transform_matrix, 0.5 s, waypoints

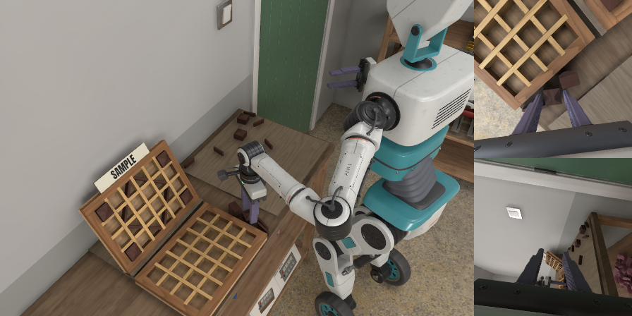R 420 -86 195, 42 91 0, 1 0 -100, 45. L 212 506 35, 0 0 -100, 96 -28 0, 49. Base. Camera -425 1073 1070, 57 -46 -68, -63 -78 0
right matrix: 0.906 0.005 0.424 0.420 -0.424 -0.001 0.906 -0.086 0.005 -1.000 0.001 0.195; gripper: 0.045
left matrix: 0.281 0.960 -0.002 0.212 0.960 -0.281 -0.004 0.506 -0.004 -0.001 -1.000 0.035; gripper: 0.049
base: 0.000 0.000 0.000

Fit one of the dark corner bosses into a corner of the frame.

right matrix: 0.906 0.005 0.424 0.420 -0.424 -0.001 0.906 -0.086 0.006 -1.000 0.001 0.195
left matrix: 0.280 0.960 -0.002 0.212 0.960 -0.280 -0.003 0.507 -0.003 -0.001 -1.000 0.031; gripper: 0.009
